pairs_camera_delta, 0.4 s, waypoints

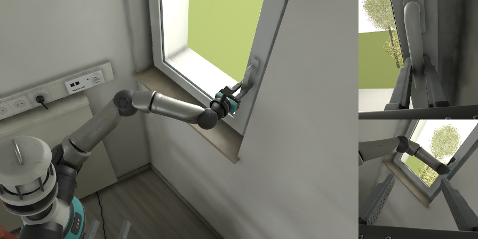R -163 250 694, 19 -74 64, 90 -12 -42, 80. L 242 -126 1066, 67 -54 50, 74 55 -39, 18. Camera 2235, 0 -59 -80

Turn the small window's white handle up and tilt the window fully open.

R: position x=-1 y=+0 z=+0 | L: position x=-11 y=-11 z=+5 rotation rx=+8.4 ry=-6.1 rz=+4.7 grip=-18
